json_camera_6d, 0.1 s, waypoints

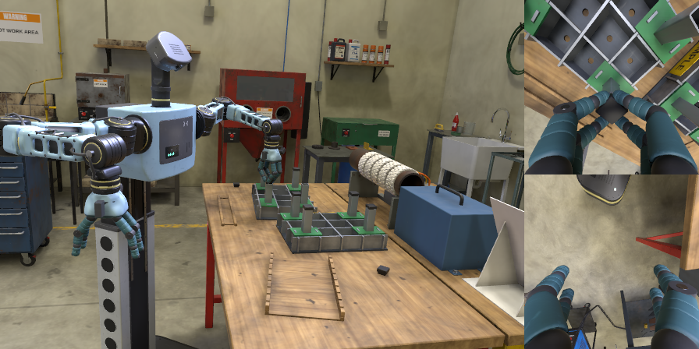R -341 163 907, -6 97 25, 100 5 5, 112, tips 19 -64 131, 19 64 131, -19 64 131, -19 -64 131. L 32 18 1735, -5 97 25, 75 20 -64, 3, tips 20 9 129, 19 -10 130, -19 -10 130, -19 11 130. Base. Camera 619, 6 -97 -25
{"right": {"position": [-0.341, 0.163, 0.907], "rotation": [-0.033, -0.256, 0.966, 0.998, 0.046, 0.046], "gripper": 0.112, "thumb": [0.019, -0.064, 0.131], "index": [0.019, 0.064, 0.131], "middle": [-0.019, 0.064, 0.131], "ring": [-0.019, -0.064, 0.131]}, "left": {"position": [0.032, 0.018, 1.735], "rotation": [0.664, -0.155, 0.731, 0.746, 0.198, -0.636], "gripper": 0.003, "thumb": [0.020, 0.009, 0.129], "index": [0.019, -0.010, 0.130], "middle": [-0.019, -0.010, 0.130], "ring": [-0.019, 0.011, 0.130]}, "base": [0.000, 0.000, 0.000]}

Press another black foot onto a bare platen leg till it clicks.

{"right": {"position": [-0.341, 0.163, 0.907], "rotation": [-0.040, -0.256, 0.966, 0.998, 0.043, 0.053], "gripper": 0.112, "thumb": [0.019, -0.065, 0.131], "index": [0.019, 0.065, 0.131], "middle": [-0.019, 0.064, 0.131], "ring": [-0.019, -0.065, 0.132]}, "left": {"position": [0.032, 0.025, 1.738], "rotation": [0.665, -0.156, 0.731, 0.746, 0.197, -0.636], "gripper": 0.000, "thumb": [0.017, -0.012, 0.118], "index": [0.022, 0.026, 0.102], "middle": [-0.016, 0.024, 0.105], "ring": [-0.016, -0.026, 0.102]}, "base": [0.000, -0.001, -0.001]}
